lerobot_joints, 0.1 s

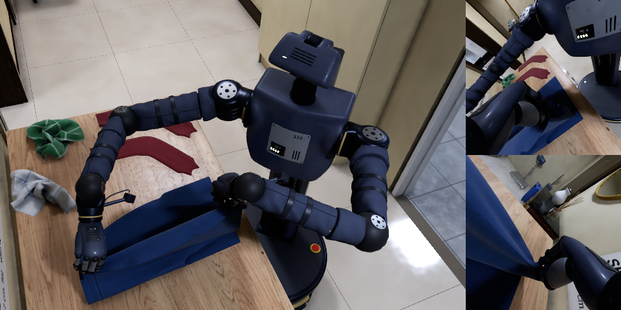R joints 74 57 -64 81 84 -54 -27, 672 -338 932, 27 -10 -96, 72 68 13, 1, tips 15 31 124, 21 47 125, 2 46 125, -13 47 121, -28 49 109. L joints 96 14 -75 92 126 -83 -51, 379 -71 1031, 0 0 -100, 70 72 0, 0, tips 14 -41 124, 22 -54 126, 3 -53 127, -13 -47 121, -28 -49 109. Torso joints 600. Base. Camera 1088 164 2046, -63 -22 -74, -39 92 6
{"right_j1.pos": 74.1, "right_j2.pos": 56.9, "right_j3.pos": -64.1, "right_j4.pos": 81.0, "right_j5.pos": 84.1, "right_j6.pos": -54.1, "right_j7.pos": -27.2, "right_grip.pos": 1, "right_thumb_x.pos": 15.4, "right_thumb_y.pos": 30.7, "right_thumb_z.pos": 123.6, "right_index_x.pos": 21.4, "right_index_y.pos": 47.3, "right_index_z.pos": 124.7, "right_middle_x.pos": 2.5, "right_middle_y.pos": 46.3, "right_middle_z.pos": 125.0, "right_ring_x.pos": -12.5, "right_ring_y.pos": 47.0, "right_ring_z.pos": 121.5, "right_little_x.pos": -27.8, "right_little_y.pos": 49.1, "right_little_z.pos": 109.4, "left_j1.pos": 95.7, "left_j2.pos": 13.5, "left_j3.pos": -74.9, "left_j4.pos": 92.3, "left_j5.pos": 125.8, "left_j6.pos": -83.0, "left_j7.pos": -51.4, "left_grip.pos": 0, "left_thumb_x.pos": 14.4, "left_thumb_y.pos": -41.4, "left_thumb_z.pos": 124.4, "left_index_x.pos": 22.3, "left_index_y.pos": -53.8, "left_index_z.pos": 126.0, "left_middle_x.pos": 3.5, "left_middle_y.pos": -52.6, "left_middle_z.pos": 126.7, "left_ring_x.pos": -12.6, "left_ring_y.pos": -47.2, "left_ring_z.pos": 121.3, "left_little_x.pos": -28.0, "left_little_y.pos": -49.3, "left_little_z.pos": 109.3, "t1.pos": 599.6, "forward.pos": 0.0, "left.pos": 0.0, "turn_left.pos": 0.0}

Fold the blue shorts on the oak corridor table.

{"right_j1.pos": 74.1, "right_j2.pos": 56.5, "right_j3.pos": -64.2, "right_j4.pos": 80.7, "right_j5.pos": 83.8, "right_j6.pos": -53.9, "right_j7.pos": -27.0, "right_grip.pos": 0, "right_thumb_x.pos": 18.9, "right_thumb_y.pos": 61.1, "right_thumb_z.pos": 111.3, "right_index_x.pos": 19.1, "right_index_y.pos": 30.0, "right_index_z.pos": 115.8, "right_middle_x.pos": 4.8, "right_middle_y.pos": 38.2, "right_middle_z.pos": 120.8, "right_ring_x.pos": -12.4, "right_ring_y.pos": 47.3, "right_ring_z.pos": 121.1, "right_little_x.pos": -27.7, "right_little_y.pos": 49.6, "right_little_z.pos": 109.3, "left_j1.pos": 96.1, "left_j2.pos": 14.0, "left_j3.pos": -75.3, "left_j4.pos": 91.9, "left_j5.pos": 126.3, "left_j6.pos": -83.3, "left_j7.pos": -52.2, "left_grip.pos": 0, "left_thumb_x.pos": 19.5, "left_thumb_y.pos": -74.0, "left_thumb_z.pos": 108.0, "left_index_x.pos": 19.0, "left_index_y.pos": -35.3, "left_index_z.pos": 117.1, "left_middle_x.pos": 4.8, "left_middle_y.pos": -41.0, "left_middle_z.pos": 120.5, "left_ring_x.pos": -12.5, "left_ring_y.pos": -47.9, "left_ring_z.pos": 122.0, "left_little_x.pos": -27.9, "left_little_y.pos": -49.3, "left_little_z.pos": 109.3, "t1.pos": 601.6, "forward.pos": 0.0, "left.pos": 0.0, "turn_left.pos": 0.0}
